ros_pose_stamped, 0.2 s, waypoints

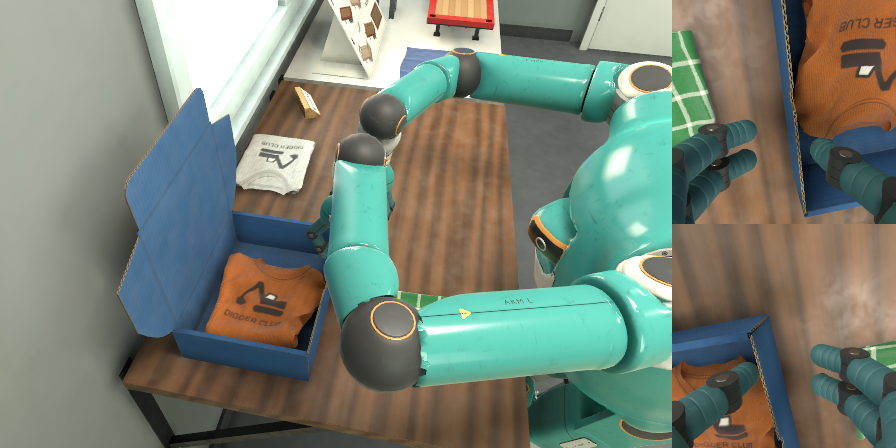R 485 22 149, 12 0 -99, -99 -2 -12, 36, tips 0 -26 145, 12 26 146, -12 26 147. L 485 133 149, 13 0 -99, 99 0 13, 37, tips 0 27 146, 12 -27 147, -12 -27 147. Base. Camera 290 670 825, 24 -65 -72, -93 -36 1
right_pose: {position: {x: 0.4852, y: 0.0221, z: 0.1492}, orientation: {x: -0.713, y: 0.699, z: -0.043, w: 0.043}}
right_gripper: {position: 0.0358}
right_thumb: {thumb_x: 0.0000, thumb_y: -0.0265, thumb_z: 0.1451}
right_index: {index_x: 0.0115, index_y: 0.0264, index_z: 0.1464}
right_middle: {middle_x: -0.0115, middle_y: 0.0264, middle_z: 0.1466}
left_pose: {position: {x: 0.4847, y: 0.1329, z: 0.1491}, orientation: {x: 0.704, y: 0.707, z: 0.045, w: 0.047}}
left_gripper: {position: 0.0370}
left_thumb: {thumb_x: 0.0000, thumb_y: 0.0272, thumb_z: 0.1457}
left_index: {index_x: 0.0115, index_y: -0.0270, index_z: 0.1466}
left_middle: {middle_x: -0.0115, middle_y: -0.0268, middle_z: 0.1470}
base: {forward: 0.0000, left: 0.0000, turn_left: 0.000}

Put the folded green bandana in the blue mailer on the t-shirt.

right_pose: {position: {x: 0.4603, y: 0.0105, z: 0.1402}, orientation: {x: -0.711, y: 0.703, z: -0.027, w: 0.027}}
right_gripper: {position: 0.0357}
right_thumb: {thumb_x: 0.0000, thumb_y: -0.0265, thumb_z: 0.1461}
right_index: {index_x: 0.0115, index_y: 0.0254, index_z: 0.1464}
right_middle: {middle_x: -0.0115, middle_y: 0.0257, middle_z: 0.1465}
left_pose: {position: {x: 0.4615, y: 0.1198, z: 0.1411}, orientation: {x: 0.708, y: 0.705, z: 0.028, w: 0.030}}
left_gripper: {position: 0.0360}
left_thumb: {thumb_x: 0.0000, thumb_y: 0.0262, thumb_z: 0.1457}
left_index: {index_x: 0.0115, index_y: -0.0260, index_z: 0.1466}
left_middle: {middle_x: -0.0115, middle_y: -0.0258, middle_z: 0.1470}
